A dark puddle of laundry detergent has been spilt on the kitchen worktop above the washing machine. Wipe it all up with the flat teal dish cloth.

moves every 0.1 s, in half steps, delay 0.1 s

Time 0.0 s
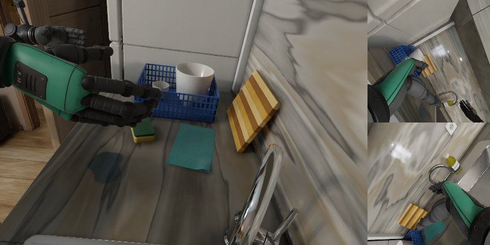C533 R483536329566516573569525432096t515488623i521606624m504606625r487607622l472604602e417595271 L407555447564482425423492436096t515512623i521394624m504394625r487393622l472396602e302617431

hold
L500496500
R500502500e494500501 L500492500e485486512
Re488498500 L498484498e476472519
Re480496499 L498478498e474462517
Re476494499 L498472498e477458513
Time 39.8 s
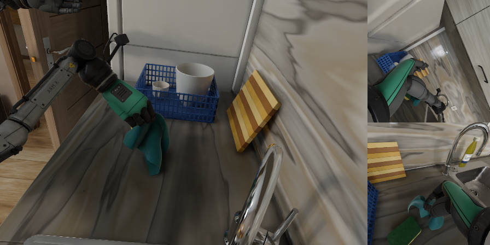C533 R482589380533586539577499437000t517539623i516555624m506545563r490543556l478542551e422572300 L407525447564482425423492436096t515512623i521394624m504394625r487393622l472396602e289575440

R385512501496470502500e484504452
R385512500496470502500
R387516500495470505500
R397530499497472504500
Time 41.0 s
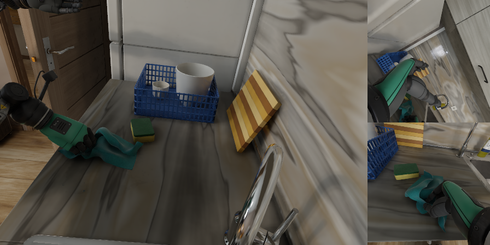C533 R441615381515588545595500468000t517539623i516555624m506545563r490543556l478542551e410577282 L407525447564482425423492436096t515512623i521394624m504394625r487393622l472396602e289575440

hold
hold
hold
R505506495
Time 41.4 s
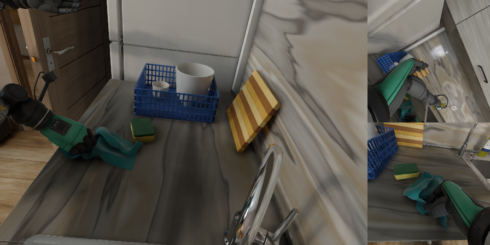C533 R441615381515588545595500468000t517539623i516555624m506545563r490543556l478542551e410577282 L407525447564482425423492436096t515512623i521394624m504394625r487393622l472396602e289575440

R511504493
R517504490
R519504492
R519504492
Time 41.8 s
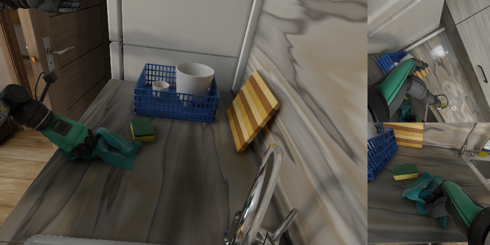C533 R442615380515588545595500468000t517539623i516555624m506545563r490543556l478542551e410576281 L407525447564482425423492436096t515512623i521394624m504394625r487393622l472396602e289575440

R515504492
R511504493
R505500495
R504474498
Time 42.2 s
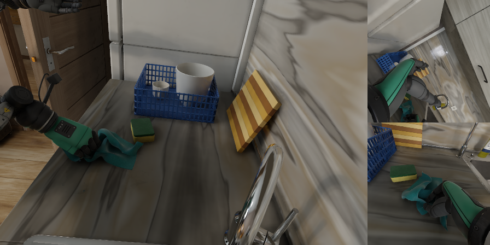C533 R445615379515588545595500468000t517539623i516555624m506545563r490543556l478542551e411575280 L407525447564482425423492436096t515512623i521394624m504394625r487393622l472396602e289575440

R502442498e516486502
R502410500e525480507
R504398501e528482513
R523404507500504500500e526490527
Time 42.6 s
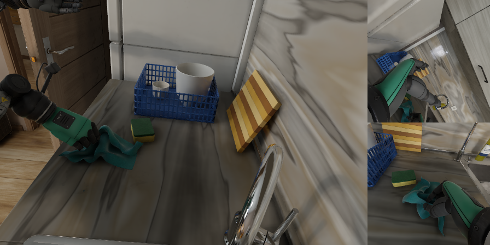C533 R445606378515588545595500468000t517540623i516555624m506545563r490543556l478542551e413573280 L407525447564482425423492436096t515512623i521394624m504394625r487393622l472396602e289575440

R548418512502510498500e525496541
R573444521504518498500e523500552
R590470525504524498500e521502558
R598484528504526498500
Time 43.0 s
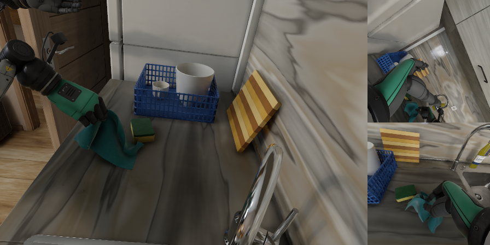C533 R454590380519588544593500462000t517540623i516555624m506545563r490543556l478542551e418572287 L407525447564482425423492436096t515512623i521394624m504394625r487393622l472396602e288575440

R600490526504526498500
R600492526506524497500
R596494526505524495500
R583494522503522496500
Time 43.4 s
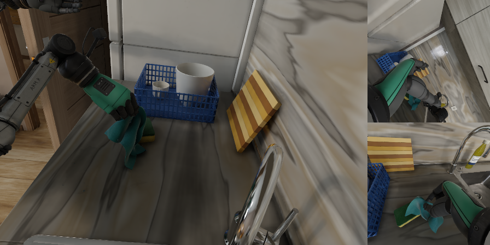C533 R474587386527586542585500447000t517540623i516555624m506545563r490543556l478542551e422572300 L407525447564482425423492436096t515512623i521394624m504394625r487393622l472396602e289575440

R567496518504518498500
R539496509502510498500
hold
hold
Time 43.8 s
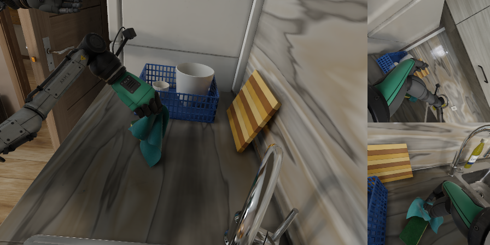C533 R488587389533585540578500437000t517540623i516555624m506545563r490543556l478542551e424570309 L407525447564482425423492436096t515512623i521394624m504394625r487393622l472396602e288575440

hold
hold
hold
hold
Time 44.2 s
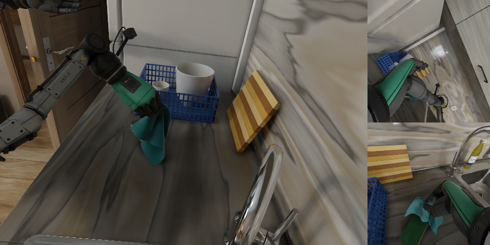C533 R488586389534585540578499437000t517540623i516555624m506545563r490543556l478542551e424570309 L407525447564482425423492436096t515512623i521394624m504394625r487393622l472396602e289575440

hold
R500500500
hold
hold
